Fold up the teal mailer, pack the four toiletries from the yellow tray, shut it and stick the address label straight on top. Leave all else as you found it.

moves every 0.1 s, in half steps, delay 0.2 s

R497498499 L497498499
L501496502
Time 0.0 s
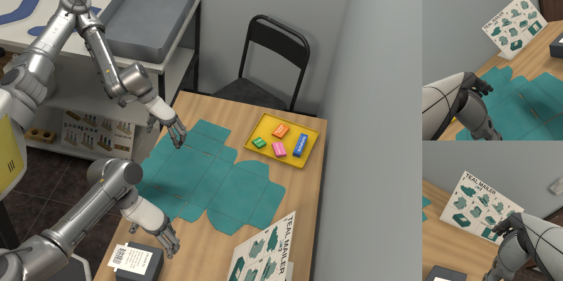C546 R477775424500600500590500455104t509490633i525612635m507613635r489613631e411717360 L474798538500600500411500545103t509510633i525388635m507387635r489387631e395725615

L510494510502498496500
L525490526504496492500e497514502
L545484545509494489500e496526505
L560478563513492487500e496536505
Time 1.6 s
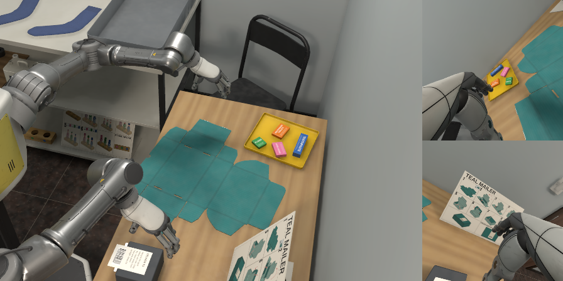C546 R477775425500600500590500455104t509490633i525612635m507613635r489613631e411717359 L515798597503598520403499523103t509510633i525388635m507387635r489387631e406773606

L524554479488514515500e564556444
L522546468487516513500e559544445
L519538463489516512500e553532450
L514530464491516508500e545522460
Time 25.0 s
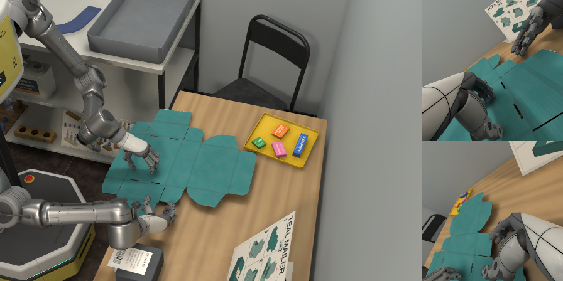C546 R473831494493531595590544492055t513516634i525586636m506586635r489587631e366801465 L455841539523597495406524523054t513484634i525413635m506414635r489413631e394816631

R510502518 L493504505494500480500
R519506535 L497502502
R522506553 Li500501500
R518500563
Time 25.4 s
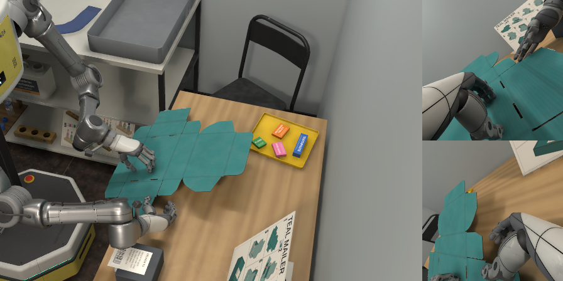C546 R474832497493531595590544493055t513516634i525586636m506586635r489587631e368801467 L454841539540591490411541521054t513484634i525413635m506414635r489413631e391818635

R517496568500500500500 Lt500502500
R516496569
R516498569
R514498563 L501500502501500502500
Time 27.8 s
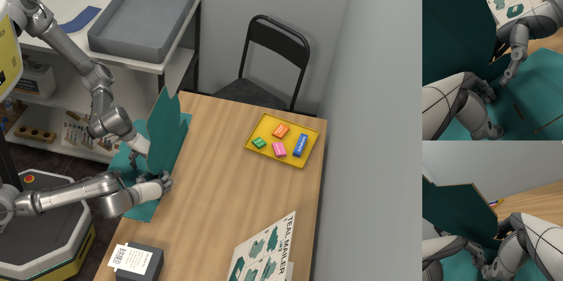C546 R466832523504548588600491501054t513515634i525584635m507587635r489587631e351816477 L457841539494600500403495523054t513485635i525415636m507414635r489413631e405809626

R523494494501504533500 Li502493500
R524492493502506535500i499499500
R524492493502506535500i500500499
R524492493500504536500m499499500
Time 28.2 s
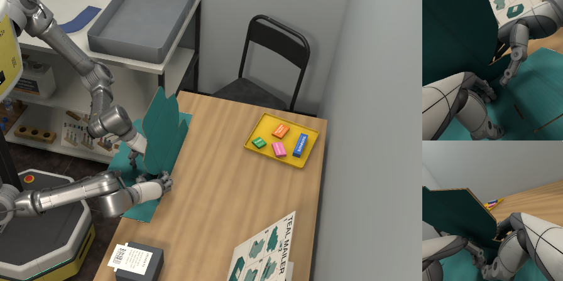C546 R468831523498547588600504500053t513515634i525583636m507585635r489587631e357812475 L456841539494600500403495523055t513485635i525415635m507414635r489413631e405809626

R526494492499502534500i500501500m499500500 Li502492501
R528498491493500532500 L497516502
R531504489487496531500 L497496502502500503500
R533508487483494528500 L498474508500502500500
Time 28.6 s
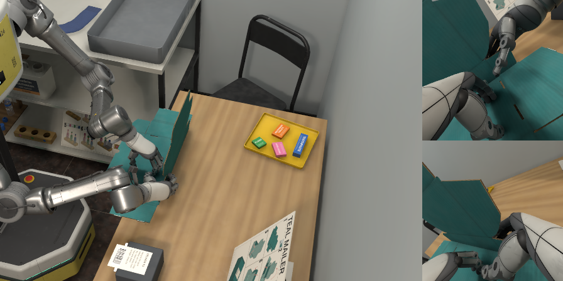C546 R474830521489546588595530497054t513515634i525585635m506585635r489587631e368805474 L456841539495600501403494523055t513485635i525415635m507414635r489413631e405809626

R533510485479490526500i500499500m500501500 L513468533490510500500i500498500e496504537
R526506482478490525500t500499500i500502500m501502500r500501500 L522474560479516502500i499505499m500503499e490506577
R512500468478488517500t500498500i500504500m501503500r500502500 L527486579475520502500i498506499m500505498
R499500452478486510500t500499500i500502500m500502500r500501500 L532494582474522501500
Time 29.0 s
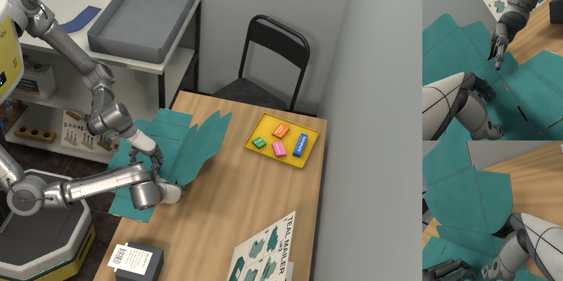C546 R480832517473552581587549497054t513515634i525585635m506586635r489587631e384793475 L458837543495600497404496528061t513485635i526407636m507408637r489413631e404809634

R491502441477486506500t499496500i500504500m500504500r500504500 L533498581474522501500
R489500442480486506500r500503500 L534498578473520504500i500501500
R492498464488490503500 L532502575475520502500
Rt500499500 L527508569477518501500
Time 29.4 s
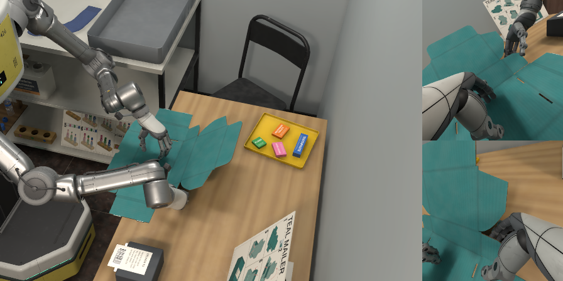C546 R480833506462561569583555497061t512513634i525589635m506590635r489590631e390784473 L465835559492597479410502544056t513485635i525413635m507413635r489413631e400807657

L516516545486510500500
L505524518
L499530503498500501500
L499528498
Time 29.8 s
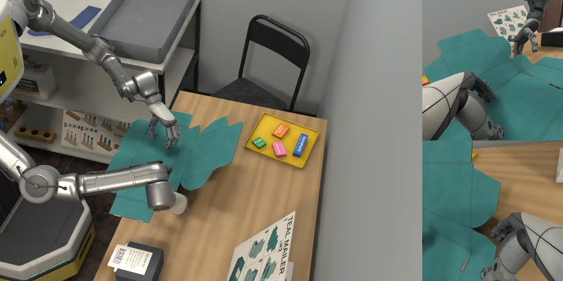C546 R480833504459563565583556498064t512511634i525591635m507591635r489591631e390783473 L469838570488594468415507552055t513485635i525413635m507413635r489413631e397805668

L498518501
L498518501502500499500
hold
hold
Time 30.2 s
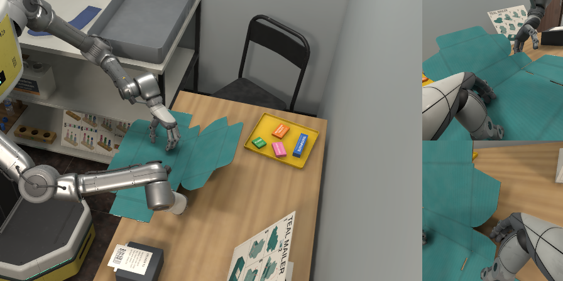C546 R479833503459563566583556498064t512511634i525591635m507591635r489591631e390783473 L469840570487594467415507552055t513485634i525413635m507413635r489413631e397805667

Lt500499499
hold
R488494503504504495500t500499500i500501500m500501500r500501500 Lt500498500
R467484508511510488500 L497516502r499499501
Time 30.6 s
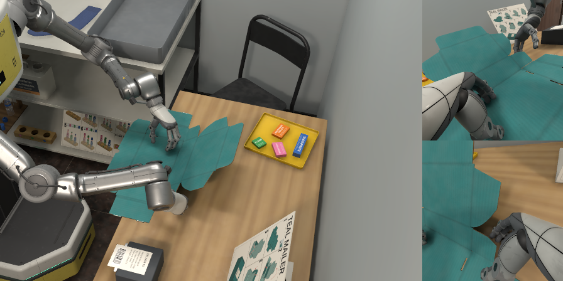C546 R480833503459563566583556498064t512511634i525591635m507591635r489591631e390783473 L470840570487594468415506552056t513486634i525413635m507413635r489413631e398805667

R451480514515514480500i500501500r500502500 Lt500497501
R449480520519516475500t500499500
R454486529520516472500 Lt500497500
R460490534517514472500
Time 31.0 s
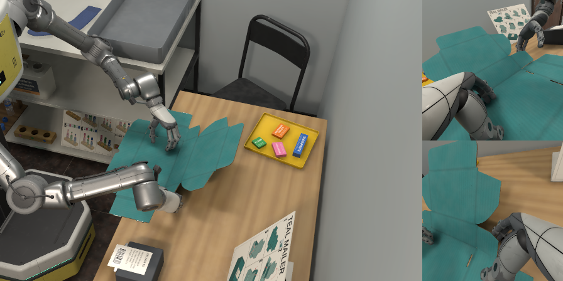C546 R473830506471562573588547495066t512510634i525593635m507592635r489592631e373796466 L469840570487594468415507552056t513486634i525413635m507413635r489413631e397805667

R467496544513512469500
R474500554509512467500 Lt500496501
R483504560504512466500
R493504565496510466500i500498500
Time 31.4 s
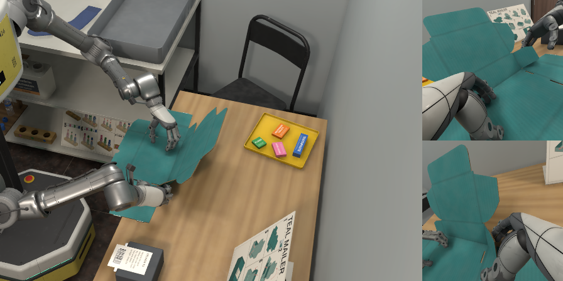C546 R466828513493558581596527489067t512510634i525593635m507592635r489593631e356809468 L469840570488594468415507552056t513486633i525413635m507413635r489413631e397805667

R505506567491508470500
R515506568486506473500
R518510563483506475500
R518516555483508478500i501500501
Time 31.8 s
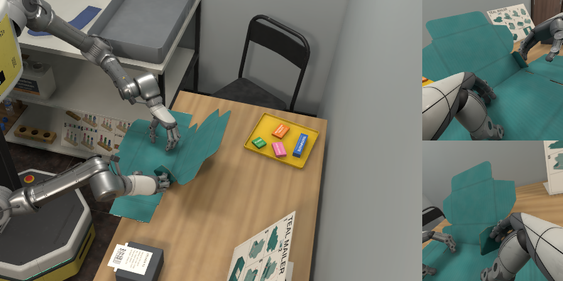C546 R466829526512561578598504482066t512510634i524591635m507592635r489593631e349818480 L469840570487594468415506552055t513485634i525413635m507413635r489413632e398805667

R518524548485508481500e497518553
R518528544486506483500e499512537
R513522533488504486500i500500499e500506524
R506510515e501504512
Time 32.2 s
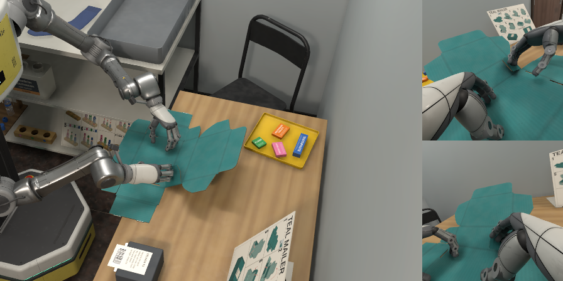C546 R470833536526567570596486477066t512510634i525592636m507592635r489593631e348822491 L469840570487594468415506552055t513485634i525413635m507413635r489413632e398805667

R496492491505500504500e502494482 Lt501496500
R484472462515496514500i500501500e503482440
R476464439521492520500e502470414
R475474428520490523500 Lr499500500
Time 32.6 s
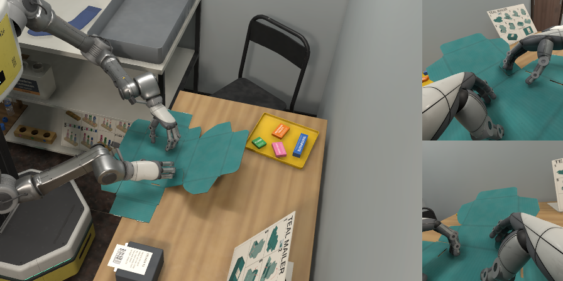C546 R471834537528567569596484476066t512510634i525591635m507592635r489593631e348821487 L469840570487594468415506552055t513485634i525413635m507413635r489413632e398805667

R479488420520490523500
R483502415519492524500
R469504422518496519500 Lt501496499r500501500
R438500441518500512500
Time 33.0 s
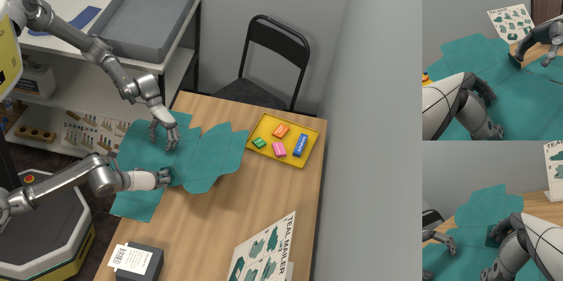C546 R466830524515561578598500481066t512510634i525592635m507592635r489593631e348815473 L469840570487594468415506552055t513485634i525413635m507413635r488413631e398805667

R411498459518504505500
R398498475516508499500 Lt501495500
R394504487514508495500
R393514495509506492500
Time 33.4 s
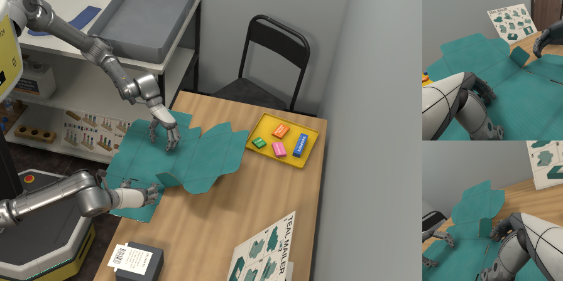C546 R451830510510550586597512481066t512510634i525592635m507592635r489593631e330813461 L469840570488594468415507552056t513486633i525413635m507413635r489413631e397805667

R392522501505504487500 Lt501495501
R391526504504502485500
R402534506505502487500
R424546506505502489500
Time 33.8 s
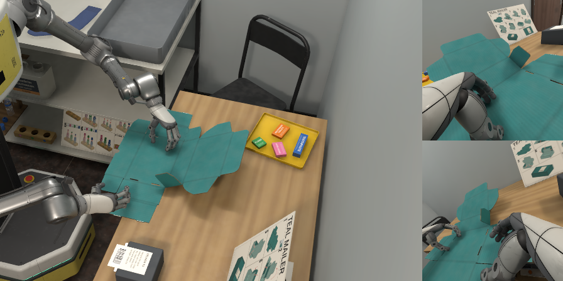C546 R428833509518544588597506477066t512510634i525592635m507592635r489593631e303814462 L469840570488594468415507552055t513485634i525413635m507413635r489413631e397805667

R454560507504500492500
R484568508505500497500e493504507
R502560518504500499500e511514517
R511538534
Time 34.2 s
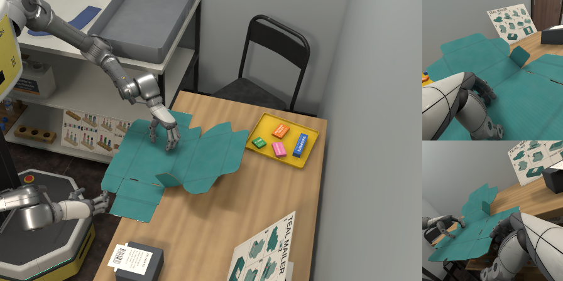C546 R415843510522539589597500476066t512510634i525592635m507592635r489593631e292812464 L469840570487594468415506552055t513485634i525413635m507413635r489412631e398805667

R510514544
R512494545
R510472537497500502500
R507450524494500502500
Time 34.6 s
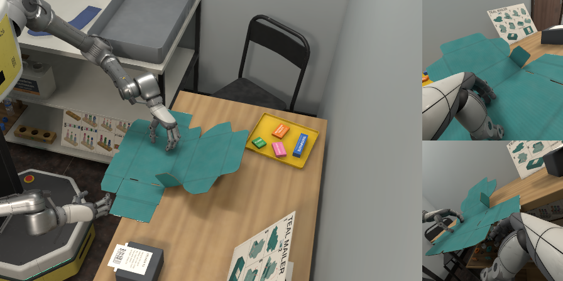C546 R416850516523538590597500476066t512510634i525592635m507592635r489593631e295816468 L469840570487594468415506552055t513485634i525413635m507413635r489413631e398805667

R506438523489498502500
R510440532485496503500
R515448543482496502500
R518460555479496502500
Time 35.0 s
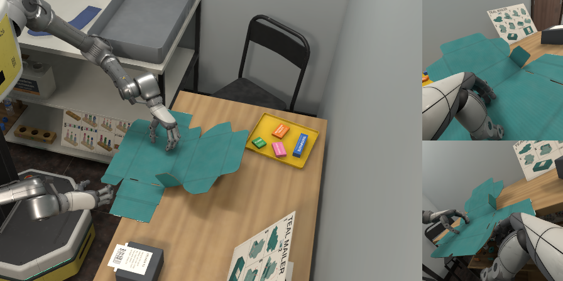C546 R418841522521542588597500476066t512510634i525592635m507592635r489593631e295819475 L469840570487594468415506552055t513485634i525413635m507413635r489413631e398805667

R521472563478496500500
R521482566482498498500
R518496565485500496500
R516506562488500496500
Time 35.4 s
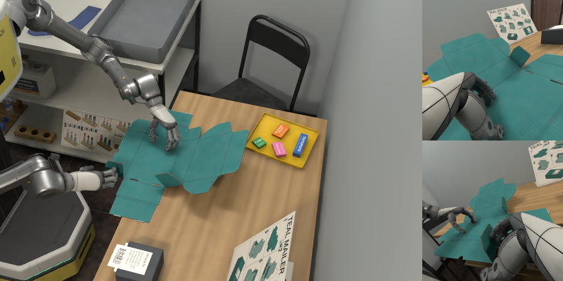C546 R422833534518556580598498479066t512510634i525592635m507592635r489593631e303825488 L469840570487594468415506552055t513485634i525413635m507413635r489413631e398805667

R514516556489500495500
R513524547489500495500m500501501
R508522533e506504520 Lr499501500
R503512515e503500501
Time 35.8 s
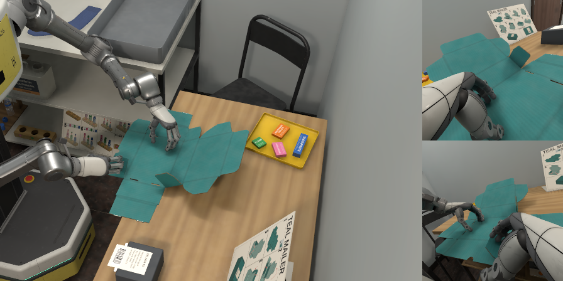C546 R425835546521563575597493479066t512510634i525592635m507592635r489593631e306829500 L469840570487594468415506552055t513485634i525413635m507413635r489413631e398805667

R497494488503498501500e501496470
R490474463507498503500e498490441
R484470441512500504500r499499500e488482426 Lr500502500
R479482427518502505500
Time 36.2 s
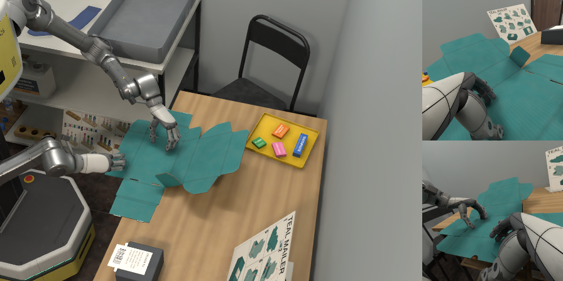C546 R425835547521563575598492480067t512510634i525592635m507593636r489593631e306828495 L469840570487594468415506552055t513485634i525413635m507413635r488413631e398805667

R478498421519504504500
R477512416519506504500 Lt501495499
R482510413516510502500
R491498409512516499500
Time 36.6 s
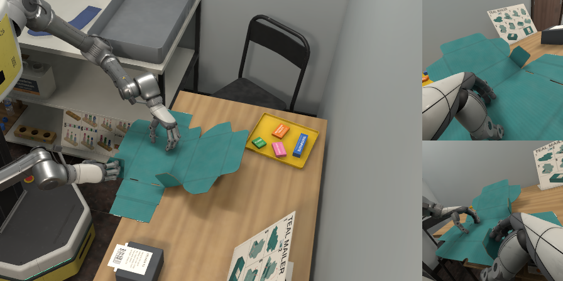C546 R421832532521554581597498477067t512510634i525592635m507593636r488592631e299822479 L469840570487594468415506552055t513485634i525413635m507413635r488413631e398805667

R497492407507520500500 Lt501495500r500501500
R501494410503520501500
R504502413500516500500
R507508418498514501500
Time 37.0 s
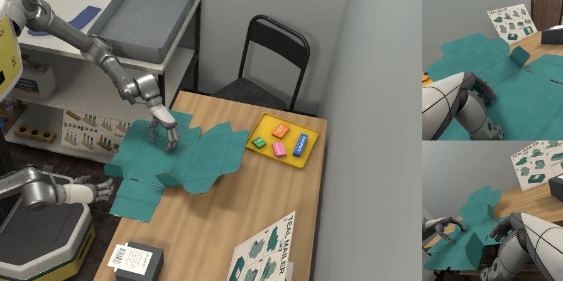C546 R420832512530548582594500465067t512510634i525592635m507593636r488592631e293817472 L469840570488594468415507552055t513485633i525413635m507413635r489413631e397805667

R510512418497514502500 Lt501495501
R511514420496512501500
R509512438496510501500
R504504471 Lr500501501
